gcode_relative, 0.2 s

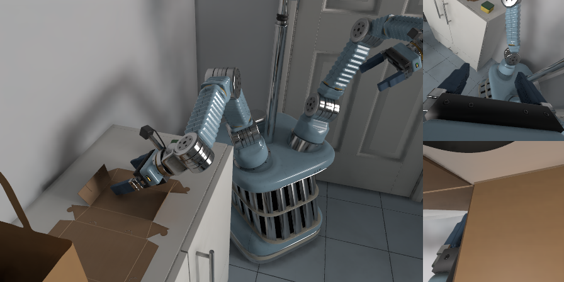R 275 -705 22, -60 -61 -53, 71 -70 0, 94. L 350 68 165, -31 -78 -54, -95 28 13, 94. Camera 950 -808 593, -72 38 -58, 47 88 -1

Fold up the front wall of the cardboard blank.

T1 G91 G1 X-0.3 Y0.3 Z-7.1
T2 G91 G1 X-0.1 Y0.6 Z0.0
